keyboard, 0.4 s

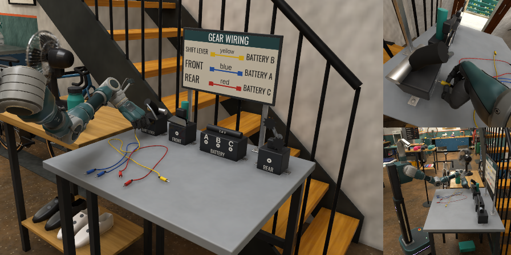R -189 508 1409, 24 92 32, 78 1 -62, 0, tips 18 36 106, 18 57 108, 6 45 63, -10 43 56, -22 41 51. Base. Camera 545, 1 33 94, 100 -4 0

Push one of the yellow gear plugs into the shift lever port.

> d2 w4
